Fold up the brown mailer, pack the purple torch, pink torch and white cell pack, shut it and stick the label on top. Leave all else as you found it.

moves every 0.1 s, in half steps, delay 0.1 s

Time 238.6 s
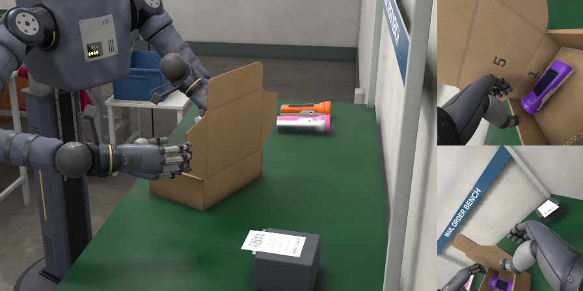C522 R472629572560509580580503440048t515515624i521578625m504578625r487579621l472581609e351622580 L502649644538591519435512575056t514489625i521418626m504418626r487418622l473416610e488646721

L560498582501526504500
L560498582504526505500
L560498582504526505500
L560498582501524504500
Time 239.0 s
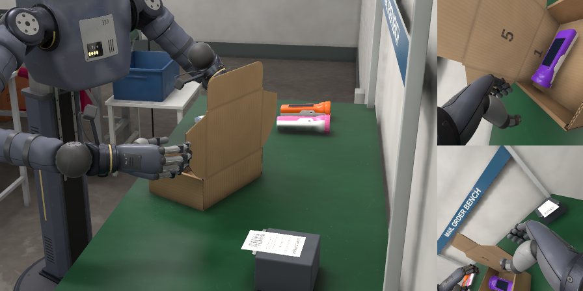C522 R472629572560509580580503440048t515515624i521578625m504578625r487579621l472581609e351622580 L515649662538591513451508587056t514489625i521418626m504418626r487418622l473416610e495643748

L559498585501524504500
L559498585504526505500
L559498585504526505500
L557498584501526504500
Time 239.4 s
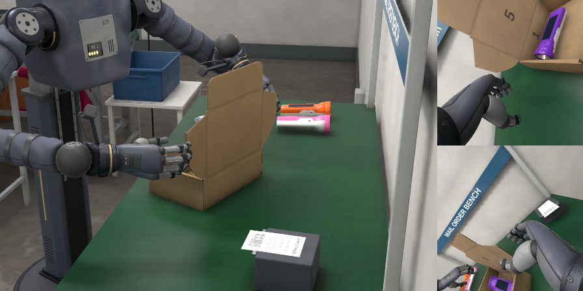C522 R472629572560509580580503440048t515515624i521578625m504578625r487579621l472581609e351622580 L528648680537592507469505595056t514489625i521418626m504418626r487418622l473416610e496630775

L557498584501526504500
L557498585502526506500
L557496585502526506500
L557496584501526504500
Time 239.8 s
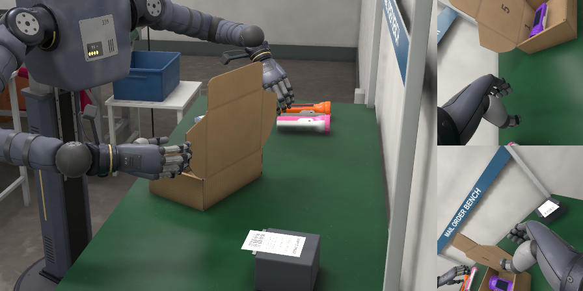C522 R472629572560509580580503440048t515515624i521578625m504578625r487579621l472581609e351622580 L541648699535593502489503599056t514489625i521418626m504418626r487418622l473416610e494608796

L558498583501526504500
L558498583504524505500
L558498581504526505500
L546516566501522504500
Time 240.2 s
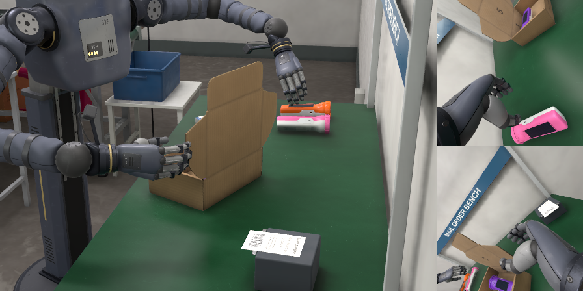C522 R472629572560509580580503440048t515515624i521578625m504578625r487579621l472581609e351622580 L555647719532595497510500600056t514489625i521418626m504418626r487418622l473416610e492592802

L526550542501514502500
L510554520
L502528506500502500500
hold
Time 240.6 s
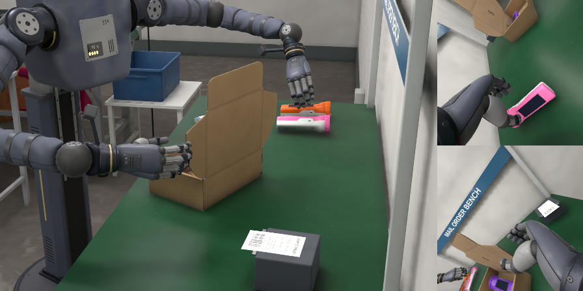C522 R472629572560509580580503440048t515515624i521578625m504578625r487579621l472581609e351622580 L561656727530595494519501598056t514489625i521418626m504418626r487418622l473416610e492600800

hold
hold
L496524501502502499500t501503500i500497500m500497500r500496500l500497500
L493546505e497514499
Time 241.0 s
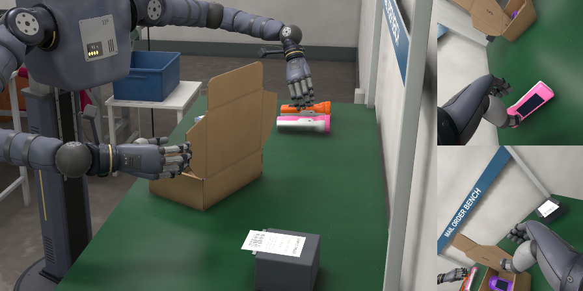C522 R472629572560509580580503440048t515515624i521578625m504578625r487579621l472581609e351622580 L561656727530595494519500598056t515489625i521418626m504418626r487418622l473415610e491601800

L493550505500502500500
L495542504t500501500
L494538502
L496534501
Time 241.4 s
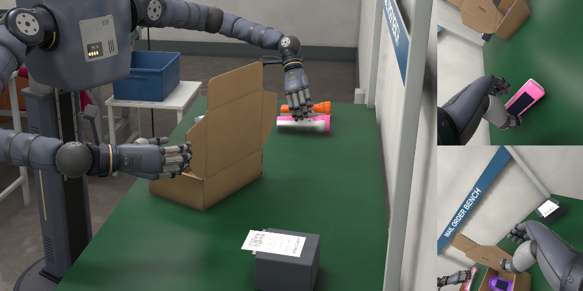C522 R472629572560509580580503440048t515515624i521578625m504578625r487579621l472581609e351622580 L559666728530595493521500598061t515492625i521415626m504415626r487414622l473412610e491604800

L498532501
L500526500
L499516498
hold
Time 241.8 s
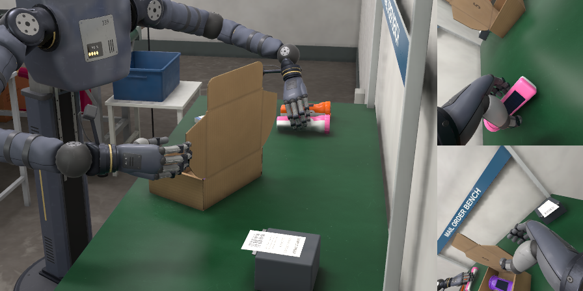C522 R472629572560509580580503440048t515515624i521578625m504578625r487579621l472581609e351622580 L559673728530595493521500598061t515492625i521415626m504415626r487414622l473412610e490609799

hold
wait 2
Lt500496500i500503500m500505500r500504500l500503500
Lt500488500i500511500m500512500r500512500l500510500
Lm500513500r500512500l500510499
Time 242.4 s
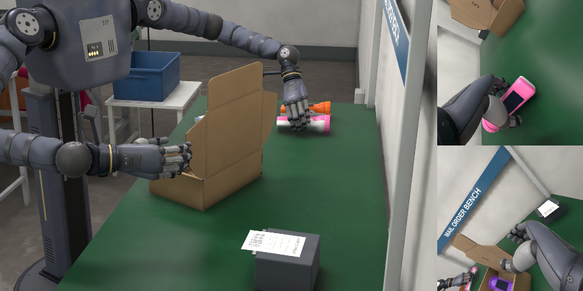C522 R472629572560509580580503440048t515515624i521578625m504578625r487579621l472581609e351622580 L559673728530595493521500598060t515491625i521416626m504416626r487415622l473414610e490609799

Lt500490500i500512500m500506500r500512500l500509499
Lt500497499i500502499m500502499r501501500l500506500
Lt500484497i500505498m500504498r501502500
Lt501473493i499510497m500506497r501503499
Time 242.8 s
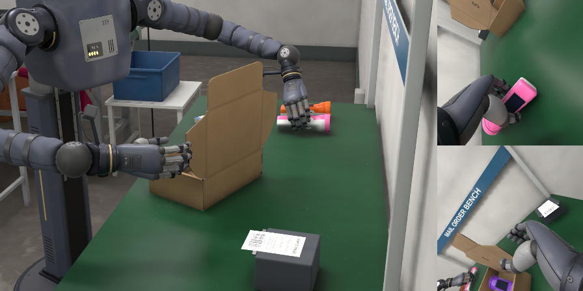C522 R472629572560509580580503440048t515515624i521578625m504578625r487579621l472581609e351622580 L559673728530595493521500598044t516485625i521427626m504425626r487426622l473426609e490609799

Lt501471493i499513498m500508498
Lt501471492i499515497m500510497l500502500
Lt500472493i500515497
hold
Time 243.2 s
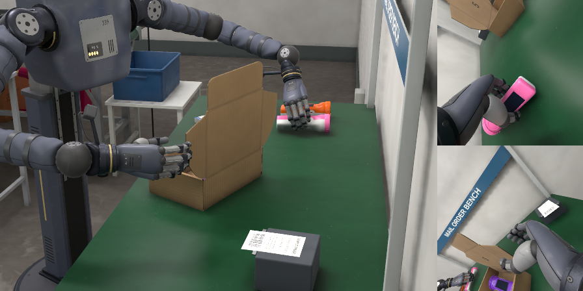C522 R472629572560509580580503440048t515515624i521578625m504578625r487579621l472581609e351622580 L559673728530595493521500598041t517482624i521427625m504425625r487424622l473428610e490609799

Lm501510498
hold
hold
hold
Le495514498
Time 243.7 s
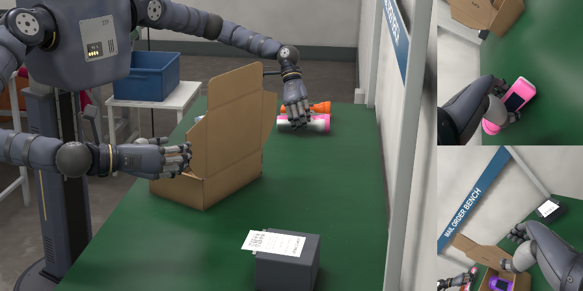C522 R472629572560509580580503440048t515515624i521578625m504578625r487579621l472581609e351622580 L559673728530595493521500598041t516482624i521427625m504425625r488425622l473429610e490609799

Le492528495
L500492500e490528495
L500466500e496508500
L500440500e500476511
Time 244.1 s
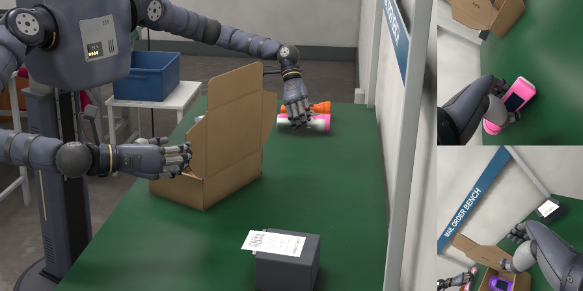C522 R472629572560509580580503440048t515515624i521578625m504578625r487579621l472581609e351622580 L559672728530595493521500598040t516482624i521428625m504425625r488425622l473429610e488614798

L498414501t499471491i500513497m500512497r500505499l500502500
L496402495t498472492l500504500
L485414482500496500500
L470438466500488500500
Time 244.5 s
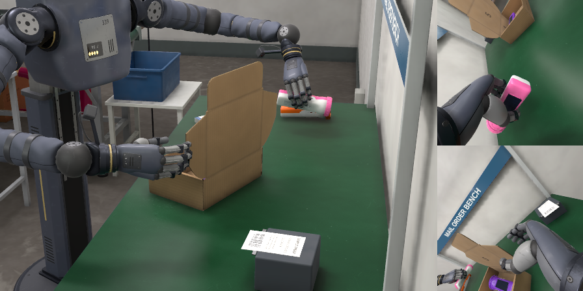C522 R472629572560509580580503440048t515515624i521578625m504578625r487579621l472581609e351622580 L557651727531595494519500598035t517479624i521431625m504428625r487425621l473433610e489603802

L453466443501480502500
L441486426501474502500
L434496420500472500500
L432500421500472500500e516516481
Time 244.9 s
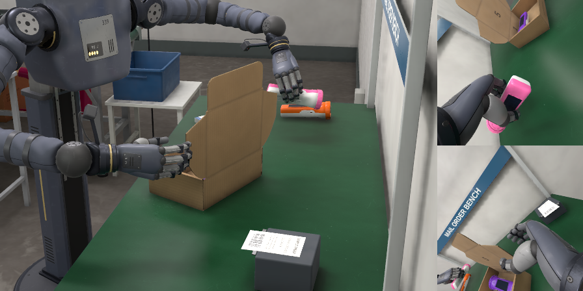C522 R472629572560509580580503440048t515515624i521578625m504578625r487579621l472581609e351622580 L547647715530595500504499600035t517479624i521431625m504428625r487425621l473433610e490596803

L435500417501472502500
L441500411501470502500
L446498407500470500500
L447498404500470500500
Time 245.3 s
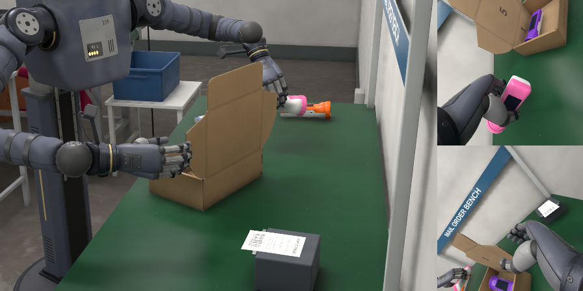C522 R472629572560509580580503440048t515515624i521578625m504578625r487579621l472581609e351622580 L533647696529595507483498598035t517479624i521431625m504428625r487425621l473433610e494610794

L447498404500470500500t497472492i499511498r501505499
L448498406500472500500
L442498413502472499500e521550373
L435498417502472499500
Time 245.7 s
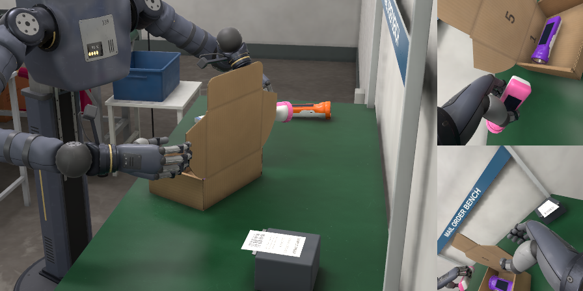C522 R472629572560509580580503440048t515515624i521578625m504578625r487579621l472581609e351622580 L521647675526595514461497592035t516479624i521431625m504428625r487425621l473433610e500629769

L427498425500472500500
L420498429501472502500
L417498433503472501500
L417498433503474501500e500484385
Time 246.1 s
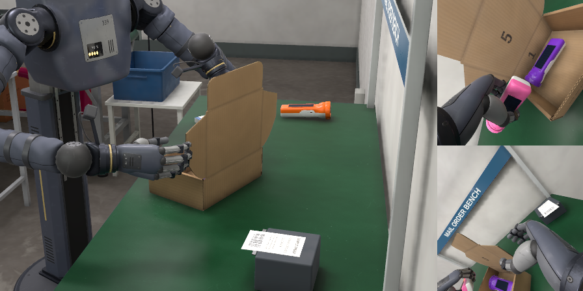C522 R472629572560509580580503440048t515515624i521578625m504578625r487579621l472581609e351622580 L505647659522595520442496582035t515479624i521431625m504428625r487425621l473433610e500638740

L428500439500478500500e546420410
L446500447500480500500e558386421
L454504451501480502500e538394420
L448514440501484502500e506422412
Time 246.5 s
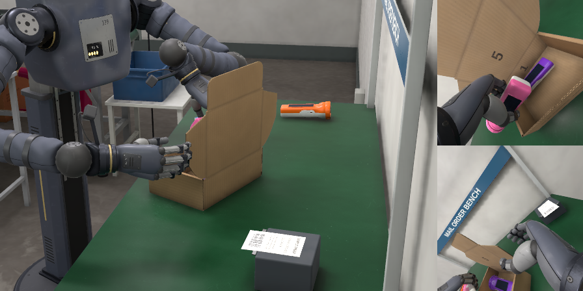C522 R472629572560509580580503440048t515515624i521578625m504578625r487579621l472581609e351622580 L489647645518595525428496569035t515479624i521431625m504428625r487425621l473433610e508619714

L446530435501488502500e483452415
L460552449e485468442
L479570472e491484471
L492580490e491510493
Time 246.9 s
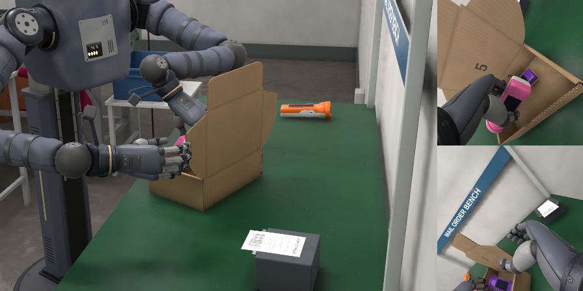C522 R472629572560509580580503440048t515515624i521578625m504578625r487579621l472581609e351622580 L480656634517595526424495565035t515479624i521431625m504428625r487425621l473433610e505612701

L498578501
L501564502
L500544500
L498522501
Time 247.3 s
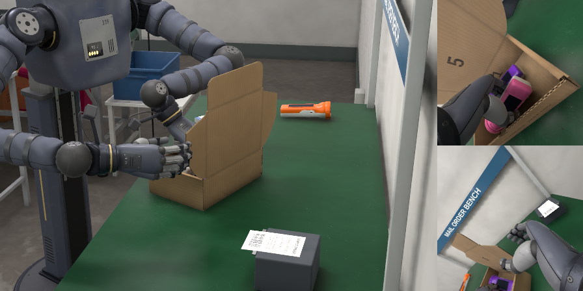C522 R472629572560509580580503440048t515515624i521578625m504578625r487579621l472581609e351622580 L480672634516595526424495565034t515479624i521431625m504429625r487425621l473433609e503617701

L500508500m501508498
L501504502
hold
L501502502501500504500
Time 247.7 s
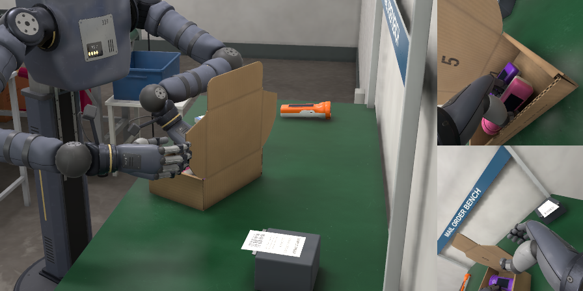C522 R472629572560509580580503440048t515515624i521578625m504578625r487579621l472581609e351622580 L480673634517595527424495565034t515479624i521431625m504429625r488425621l473433609e502617701

L502500499507500508500
L501500497511498513500t499473492i500511497l500502500
L501502497514498516500
L501502497515498518500
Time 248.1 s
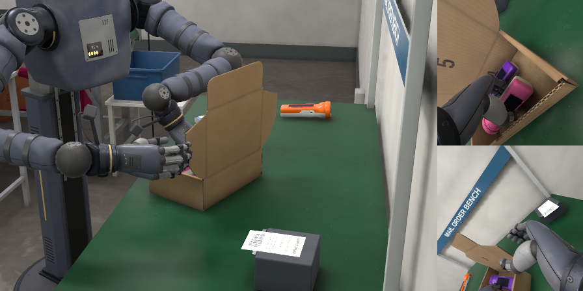C522 R472629572560509580580503440048t515515624i521578625m504578625r487579621l472581609e351622580 L480673634511593534424486564034t515479624i521431625m505429625r488425621l472433609e502617700

L503500497516498515500
L503500497516498515500
L501500497516500515500
L501502497516500515500t499472492i500510498r500505499l501500500
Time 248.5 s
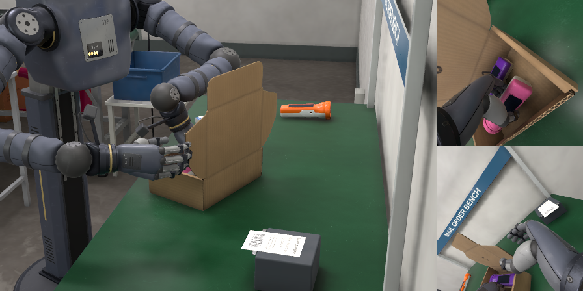C522 R472629572560509580580503440048t515515624i521578625m504578625r487579621l472581609e351622580 L480673633500589546426469560034t515479624i521432625m505429625r488425621l472433609e500617698

L503500497516498515500e494490483
L501500497514498514500
Lt500472492l501502499
L500500500503500501500
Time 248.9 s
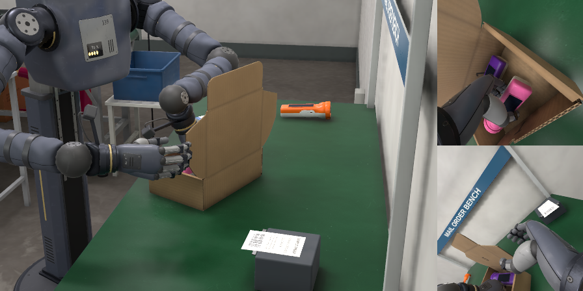C522 R472629572560509580580503440048t515515624i521578625m504578625r487579621l472581609e351622580 L480673633491583556430455555034t515479624i521431625m505429625r487425621l473433609e499615694

hold
hold
Lt499481496i500507499m500505499r500503500l501500500
Lt500494499i500502500m500502500r500501500l501500500
Lt500501500i500499500m500499500r500499500l500499500
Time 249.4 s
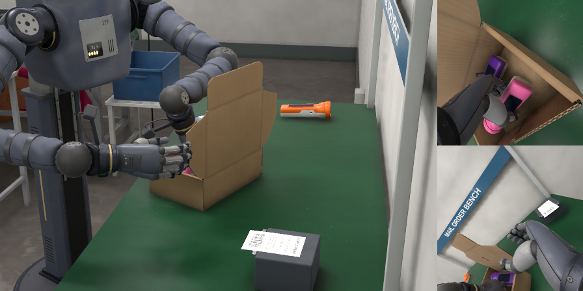C522 R472629572560509580580503440048t515515624i521578625m504578625r487579621l472581609e351622580 L480673633491582556430455555034t515479624i521431625m505429625r487425621l473433609e499615694

Lt500502500i500498500m500498500r500498500l500498500
Lt500503500i500496500m500496500r500496500l500496500
Lt500503500i500495500m500495500r500495500l500494500
Lt500507500i500489500m500489500r500490500l500486500
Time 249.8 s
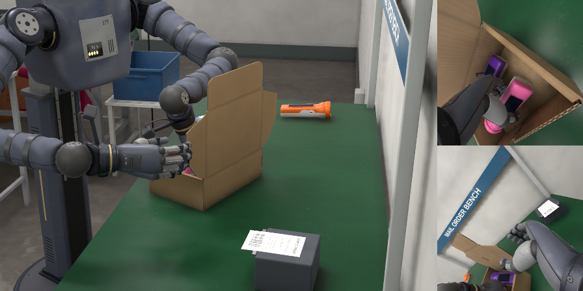C522 R472629572560509580580503440048t515515624i521578625m504578625r487579621l472581609e351622580 L480673633491582556430455555041t515483624i522428625m505426626r487421621l473430609e499615694

Li500488500m500490499r500494500
Lt500504500i500488500m499491499r500499500
Lt500501500i500488500m499498499r500503500l500496500
Li500488500
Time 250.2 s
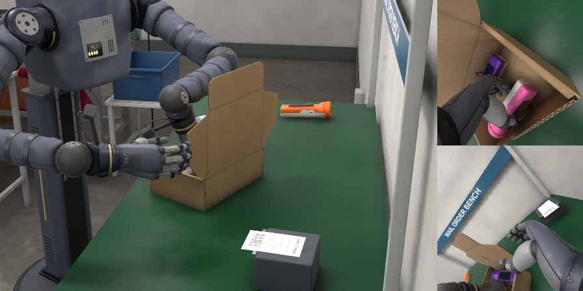C522 R472629572560509580580503440048t515515624i521578625m504578625r487579621l472581609e351622580 L479672633491582556430455555054t515489624i521423625m504415625r487415621l473418609e499615694

Li500488500m500502500
L502498499499500498500i500488500
L506472498494500489500m500502501e510478498
L508444499487500481500i501491500e523446500
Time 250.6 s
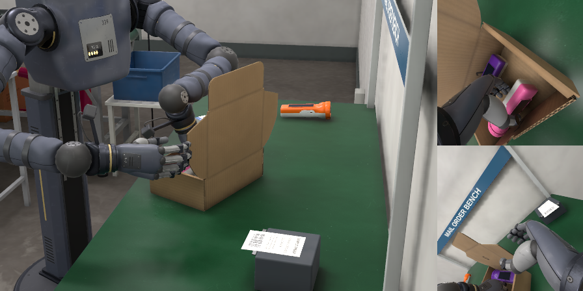C522 R472629572560509580580503440048t515515624i521578625m504578625r487579621l472581609e351622580 L479672633492583556430455556057t515489624i520418625m504416625r487417621l473415609e499615694

L507428506480498480500i501503500m500502500e531428503
L504426516478498480500i500507501e533430513
L505424526476500481500i500508501e534428524
L506432528475500484500i500504500e529440527
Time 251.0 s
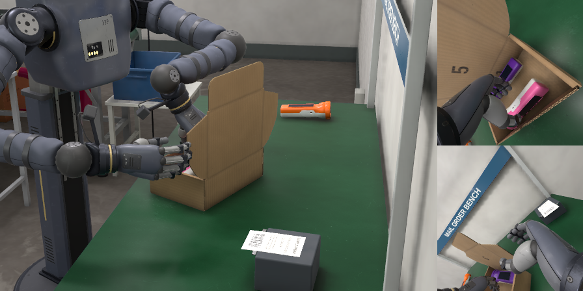C522 R472629572560509580580503440048t515515624i521578625m504578625r487579621l472581609e351622580 L481658634504590544424474560058t515489624i521414625m504418625r487417621l473415609e505602695

L504460518486498490500e518466519
Le503490503
L500500500500500500500
hold
